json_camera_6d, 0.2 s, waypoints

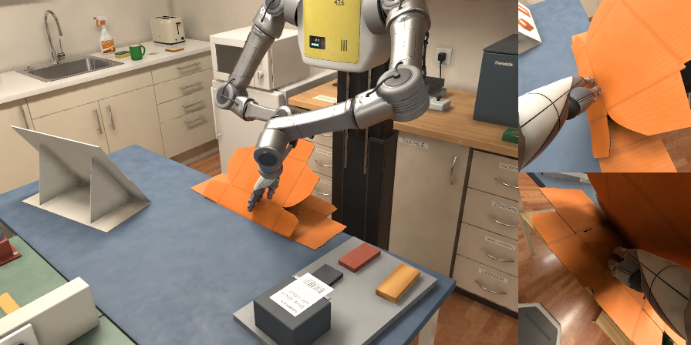R 83 52 1548, 13 82 56, -46 55 -69, 40, tips 30 104 101, 29 155 105, 4 166 109, -19 157 105. L 74 95 1332, 54 75 38, 67 -10 -74, 40, tips 30 -105 101, 23 -155 105, 2 -166 110, -19 -156 106. Base. Camera 1592, -6 -89 -45
{"right": {"position": [0.083, 0.052, 1.548], "rotation": [0.877, 0.174, -0.449, -0.464, 0.551, -0.694], "gripper": 0.040, "thumb": [0.030, 0.104, 0.101], "index": [0.029, 0.155, 0.105], "middle": [0.004, 0.166, 0.109], "ring": [-0.019, 0.157, 0.105]}, "left": {"position": [0.074, 0.095, 1.332], "rotation": [0.515, -0.652, 0.556, 0.668, -0.101, -0.737], "gripper": 0.040, "thumb": [0.030, -0.105, 0.101], "index": [0.023, -0.155, 0.105], "middle": [0.002, -0.166, 0.110], "ring": [-0.019, -0.156, 0.106]}, "base": [0.000, 0.000, 0.000]}

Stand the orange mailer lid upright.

{"right": {"position": [0.086, 0.058, 1.556], "rotation": [0.880, 0.168, -0.444, -0.446, 0.612, -0.653], "gripper": 0.024, "thumb": [0.030, 0.104, 0.102], "index": [0.029, 0.155, 0.104], "middle": [0.008, 0.145, 0.128], "ring": [-0.019, 0.157, 0.105]}, "left": {"position": [0.087, 0.087, 1.348], "rotation": [0.517, -0.659, 0.546, 0.625, -0.144, -0.767], "gripper": 0.040, "thumb": [0.030, -0.105, 0.101], "index": [0.030, -0.158, 0.099], "middle": [0.005, -0.166, 0.110], "ring": [-0.019, -0.156, 0.105]}, "base": [0.000, 0.000, 0.000]}
